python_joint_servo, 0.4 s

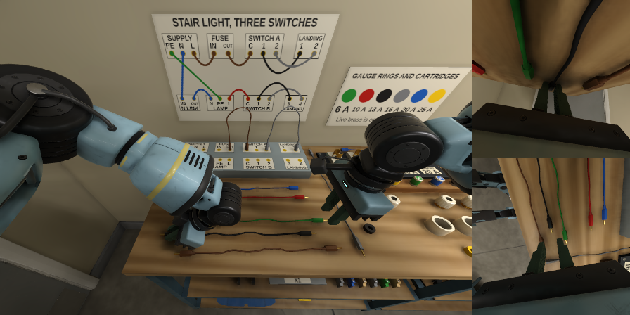R joints 144 56 -114 129 103 -75 -23, 390 -221 113, -1 9 -100, 100 2 0, 23. L joints 133 5 -131 110 101 -95 6, 386 176 16, -1 73 -68, -100 -1 0, 12. Torso joints 411. Base. Head 0 42. Camera 195 0 464, 74 0 -67, 0 -100 0
right.servo_j([2.509, 0.975, -1.995, 2.251, 1.804, -1.313, -0.397])
right.gripper.move(0.023)
left.servo_j([2.319, 0.079, -2.279, 1.917, 1.760, -1.661, 0.103])
left.gripper.move(0.012)
torso.move(0.411)
base.move(0.000, 0.000, 0.000)
head.move(0.001, 0.732)

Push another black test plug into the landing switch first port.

right.servo_j([2.509, 0.966, -1.996, 2.250, 1.801, -1.317, -0.389])
left.servo_j([2.337, 0.099, -2.264, 1.937, 1.766, -1.658, 0.098])
left.gripper.move(0.000)
head.move(0.000, 0.732)
